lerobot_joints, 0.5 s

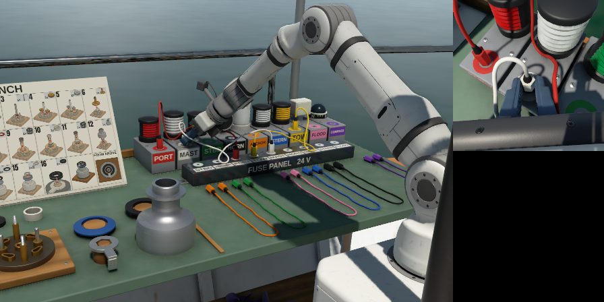R joints -5 50 80 67 23 93, 828 151 934, 58 41 -70, 57 -82 0, 16. Torso joints 497. Camera -517 771 1429, 82 -46 -34, -48 -88 3
{"j1.pos": -5.4, "j2.pos": 49.8, "j3.pos": 79.6, "j4.pos": 67.2, "j5.pos": 22.5, "j6.pos": 92.8, "grip.pos": 15, "t1.pos": 497.0}

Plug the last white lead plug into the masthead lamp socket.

{"j1.pos": -5.3, "j2.pos": 49.7, "j3.pos": 79.7, "j4.pos": 67.1, "j5.pos": 22.6, "j6.pos": 92.9, "grip.pos": 26, "t1.pos": 497.4}
